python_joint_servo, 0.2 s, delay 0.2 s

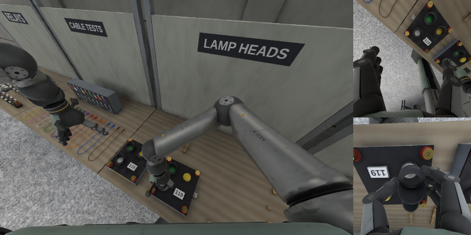R joints 83 -6 -114 105 -69 -12 134, 313 75 124, -1 0 -100, 41 91 0, 52, tips 0 -36 145, 23 26 147, 0 34 146, -23 24 147. L joints 149 63 -142 121 -81 22 -122, 425 382 390, -1 0 -100, 17 -98 0, 126, tips 0 76 145, 23 -74 147, 0 -74 147, -23 -74 147. Torso joints 924. Base. Camera 135 3 801, 69 -1 -73, -1 -100 0
right.servo_j([1.454, -0.100, -1.981, 1.839, -1.210, -0.214, 2.344])
right.gripper.move(0.052)
right.move_thumb(0.000, -0.036, 0.145)
right.move_index(0.023, 0.026, 0.147)
right.move_middle(0.000, 0.034, 0.146)
right.move_ring(-0.023, 0.024, 0.147)
left.servo_j([2.599, 1.095, -2.478, 2.107, -1.413, 0.381, -2.126])
left.gripper.move(0.126)
left.move_thumb(0.000, 0.076, 0.145)
left.move_index(0.023, -0.074, 0.147)
left.move_middle(0.000, -0.074, 0.147)
left.move_ring(-0.023, -0.074, 0.147)
torso.move(0.924)
base.move(0.000, 0.000, 0.000)

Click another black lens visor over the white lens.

right.servo_j([1.433, -0.101, -1.999, 1.823, -1.193, -0.236, 2.326])
right.gripper.move(0.037)
right.move_thumb(0.000, -0.015, 0.140)
right.move_index(0.023, 0.013, 0.144)
right.move_middle(0.000, 0.023, 0.145)
right.move_ring(-0.023, 0.012, 0.143)
left.servo_j([2.600, 1.097, -2.479, 2.107, -1.414, 0.381, -2.128])
